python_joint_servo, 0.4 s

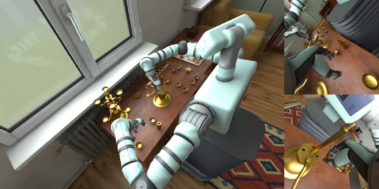R joints 90 24 -66 81 -98 110 55, 412 57 177, 0 5 -100, -96 28 1, 7, tips 12 29 105, 20 48 106, 5 48 105. L joints -2 85 3 121 138 -80 -47, 342 335 122, -1 0 -100, 1 100 0, 48, tips 12 -9 104, 20 -70 105, 6 -69 105. Torso joints 198. Base. Camera 37 536 909, 46 -41 -79, -76 -64 -11
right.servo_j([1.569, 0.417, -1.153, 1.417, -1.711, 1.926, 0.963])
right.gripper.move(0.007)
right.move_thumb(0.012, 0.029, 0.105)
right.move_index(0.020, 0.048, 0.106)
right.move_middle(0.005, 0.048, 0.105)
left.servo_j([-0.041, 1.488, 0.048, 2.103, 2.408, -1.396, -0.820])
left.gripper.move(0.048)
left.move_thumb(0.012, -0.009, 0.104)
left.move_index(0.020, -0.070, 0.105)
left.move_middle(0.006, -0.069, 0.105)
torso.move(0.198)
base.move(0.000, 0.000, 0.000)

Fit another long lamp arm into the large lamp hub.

right.servo_j([1.568, 0.425, -1.227, 1.450, -1.708, 1.968, 0.770])
right.gripper.move(0.000)
right.move_thumb(0.015, 0.052, 0.095)
right.move_index(0.017, 0.036, 0.101)
right.move_middle(0.005, 0.038, 0.100)
left.move_index(0.020, -0.069, 0.105)
